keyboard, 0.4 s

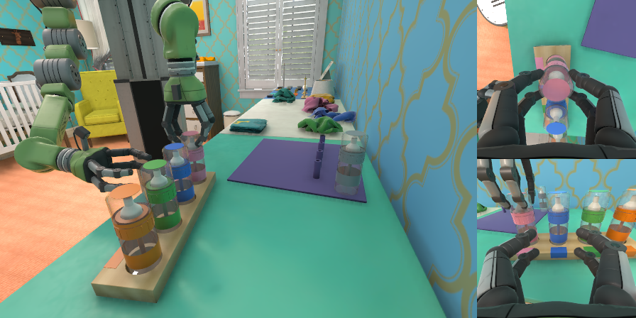R -246 227 471, 98 14 -14, -15 0 -99, 61, tips 19 -39 147, 18 39 147, -18 38 146, -18 -39 147. L -127 177 539, 0 100 0, 98 0 -20, 36, tips 20 25 146, 18 -27 146, -18 -25 146, -18 25 146. Base. Camera 322, -2 40 92, 100 5 0

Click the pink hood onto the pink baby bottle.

R> x1 L> z7 thumb 0 10 1 index 0 -12 1 middle 0 -12 2 ring 0 13 1
